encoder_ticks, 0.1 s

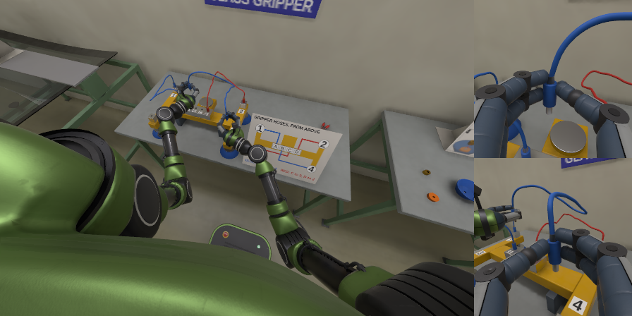R joints -37 9 100 69 -40 25, 571 226 1102, 83 56 5, 56 -83 2, 7, tips 0 -12 143, 12 11 146, -12 14 146. L joints 34 16 91 77 -58 18, 715 485 1101, 95 30 2, 30 -95 -5, 7, tips 0 10 144, 12 -13 146, -12 -15 147. Torso joints 643. Base. Camera 96 22 1631, 47 15 -87, 31 -95 0
1624,2150,3180,2834,1592,2329,7,0,-12,143,12,11,146,-12,14,146,2429,2232,3086,2929,1385,2256,7,0,10,144,12,-13,146,-12,-15,147,643,0,0,2048

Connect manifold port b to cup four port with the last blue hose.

1625,2137,3172,2857,1594,2296,0,0,16,127,12,-12,134,-12,-10,134,2432,2219,3076,2947,1385,2226,0,0,-16,128,12,11,134,-12,11,134,643,0,0,2048
